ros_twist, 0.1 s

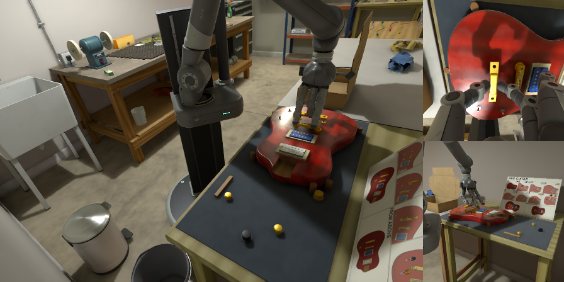R 343 369 949, 5 -5 -100, 66 -75 7, 12, tips 0 -18 176, 30 103 173, 0 17 178, -30 98 176. Base. Camera 995 -121 1386, -81 13 -58, 24 96 -11

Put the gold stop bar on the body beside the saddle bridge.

twist: {linear: {x: -0.002, y: -0.005, z: -0.023}, angular: {x: 0.00, y: 0.00, z: 0.00}}
gripper: {position: 0.000}
thumb: {thumb_x: 0.000, thumb_y: 0.000, thumb_z: 0.000}
index: {index_x: 0.000, index_y: 0.000, index_z: 0.000}
middle: {middle_x: 0.000, middle_y: 0.000, middle_z: 0.000}
ring: {ring_x: 0.000, ring_y: 0.000, ring_z: 0.000}
cmd_vel: {linear: {x: 0.000, y: 0.000}, angular: {z: 0.00}}
